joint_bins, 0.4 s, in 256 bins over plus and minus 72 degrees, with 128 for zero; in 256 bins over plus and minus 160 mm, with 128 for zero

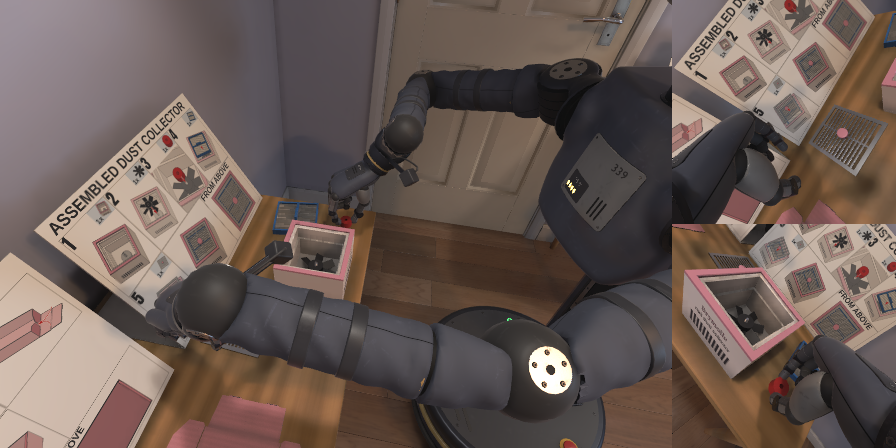R joints 64 47 -70 123 42 -83 64, 508 -146 806, 1 0 -100, 99 11 1, 9, tips 15 30 124, 15 64 125, 6 44 69, -10 40 61, -21 39 55. L joints 83 17 -62 37 84 -67 -31, 752 149 867, 0 0 -100, -70 71 0, 23, tips 15 -21 124, 15 -73 125, 7 -44 74, -10 -40 66, -22 -39 59. Torso joints 554. Camera 601 462 1383, -8 -71 -69, -100 8 3

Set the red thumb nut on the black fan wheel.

141 122 132 118 149 134 102 0 128 128 128 128 128 128 128 128 126 128 128 127 128 128 126 128 128 128 128 128 128 128 60 128 128 128 128 128 128 128 128 128 128 128 128 128 128 128 128
